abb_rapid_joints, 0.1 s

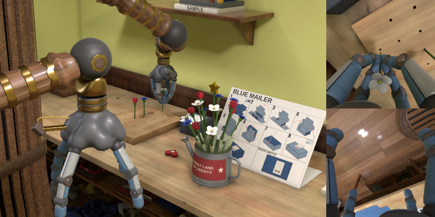R joints 66 61 -97 130 63 -103 -27, 497 -232 327, 0 0 -100, 0 100 0, 195, tips 0 -110 179, 109 0 179, 0 109 179, -109 0 179. L joints 58 57 91 68 -59 -78 -34, 27 908 116, 1 -1 -100, 10 -100 2, 1, tips 0 10 179, 10 0 179, 0 -11 179, -10 0 179. Torso joints 581. Camera 1037 -911 816, -46 82 -34, 87 49 2
T_ROB_R: MoveAbsJ [66.0,60.5,-97.3,130.0,62.6,-103.4,-27.3], vmax, fine, tool0;
T_ROB_R: g_MoveTo 195.4;
T_ROB_R: Set_thumb [0.0,-109.6,178.9];
T_ROB_R: Set_index [109.4,0.0,179.0];
T_ROB_R: Set_middle [0.0,109.4,179.0];
T_ROB_R: Set_ring [-109.4,0.0,179.0];
T_ROB_L: MoveAbsJ [57.7,56.7,90.8,67.7,-58.6,-78.4,-33.7], vmax, fine, tool0;
T_ROB_L: g_MoveTo 0.7;
T_ROB_L: Set_thumb [0.0,9.7,178.7];
T_ROB_L: Set_index [10.3,-0.4,179.0];
T_ROB_L: Set_middle [-0.2,-10.5,178.9];
T_ROB_L: Set_ring [-10.0,0.2,178.7];
Set_torso [580.5];

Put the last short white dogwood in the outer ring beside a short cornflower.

T_ROB_R: MoveAbsJ [66.0,60.6,-97.3,129.9,62.6,-103.3,-27.5], vmax, fine, tool0;
T_ROB_L: MoveAbsJ [49.7,55.7,92.4,77.5,-55.6,-78.3,-36.4], vmax, fine, tool0;
T_ROB_L: g_MoveTo 0.0;
T_ROB_L: Set_thumb [0.0,4.4,175.8];
T_ROB_L: Set_index [1.3,-0.3,174.0];
T_ROB_L: Set_middle [-0.3,-1.6,174.0];
T_ROB_L: Set_ring [-1.3,-0.6,173.9];
